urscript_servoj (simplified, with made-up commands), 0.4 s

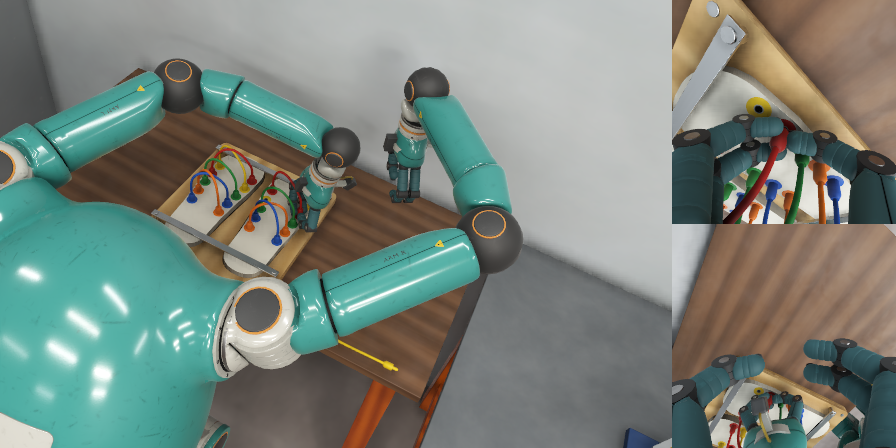R joints 137 79 -92 94 -70 94 9, 537 -271 935, -2 -1 -100, -82 -57 2, 32, tips 0 -25 129, 12 24 131, -12 24 131. L joints 133 14 -88 69 -78 95 -55, 468 -108 811, 0 25 -97, -73 -66 -17, 0, tips 0 10 127, 12 -9 130, -12 -5 129. Torso joints 328. Base. Camera -280 -398 1752, 62 17 -76, 43 -89 15
right: servoj([2.3970, 1.3794, -1.6110, 1.6458, -1.2138, 1.6330, 0.1561])
right: rq_move(191)
right: set_thumb([0.000, -0.025, 0.129])
right: set_index([0.012, 0.024, 0.131])
right: set_middle([-0.012, 0.024, 0.131])
left: servoj([2.3189, 0.2436, -1.5415, 1.2114, -1.3622, 1.6549, -0.9530])
left: rq_move(255)
left: set_thumb([0.000, 0.010, 0.127])
left: set_index([0.012, -0.009, 0.130])
left: set_middle([-0.012, -0.005, 0.129])
set_torso([0.328])
set_base([0.000, 0.000, 0.0000])

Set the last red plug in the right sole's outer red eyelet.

right: rq_move(190)
left: servoj([2.3144, 0.2457, -1.5430, 1.2167, -1.3636, 1.6486, -0.9512])
left: rq_move(227)
left: set_thumb([0.000, 0.015, 0.129])
left: set_index([0.012, -0.014, 0.131])
left: set_middle([-0.012, -0.015, 0.131])
set_base([0.000, 0.000, -0.0001])
